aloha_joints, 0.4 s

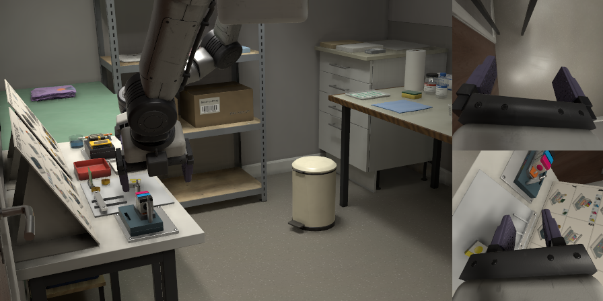R joints 15 42 -49 90 96 -60 23, 362 -174 138, -17 76 -63, 27 65 71, 45. L joints 15 101 -80 128 -63 15 -87, 182 395 274, 12 -54 -83, -96 -29 5, 94. Torso joints 776. Base. Camera -18 1306 601, 8 -95 -30, -100 -7 -4
[0.270, 1.762, -1.395, 2.232, -1.092, 0.263, -1.519, 1.00, 0.263, 0.728, -0.855, 1.563, 1.668, -1.055, 0.408, 0.48, 0.776, 0.000, 0.000, 0.000]

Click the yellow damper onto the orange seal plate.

[0.269, 1.761, -1.395, 2.231, -1.092, 0.263, -1.519, 1.00, 0.261, 0.747, -0.819, 1.384, 1.825, -1.076, 0.905, 0.52, 0.776, 0.000, 0.000, 0.000]
